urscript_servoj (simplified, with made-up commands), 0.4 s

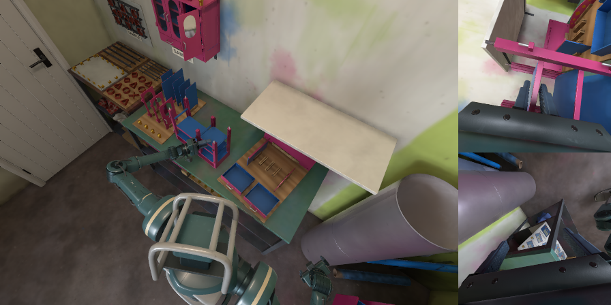R joints -48 53 44 135 59 -76 -54, 305 -420 89, 42 0 -91, -85 34 -39, 110. L joints 16 87 -42 104 -136 -31 -58, 507 359 217, 82 -57 1, 1 0 -100, 20. Torso joints 411. Base. Camera 10 -93 1234, 43 27 -86, 58 -82 3
right: servoj([-0.8448, 0.9167, 0.7639, 2.3587, 1.0303, -1.3192, -0.9420])
right: rq_move(0)
left: servoj([0.2754, 1.5243, -0.7355, 1.8091, -2.3736, -0.5376, -1.0060])
left: rq_move(209)
set_torso([0.411])
set_base([0.000, 0.000, 0.0000])

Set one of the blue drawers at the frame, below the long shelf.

left: servoj([0.2617, 1.5452, -0.7404, 1.8170, -2.3454, -0.5577, -1.0274])
left: rq_move(196)
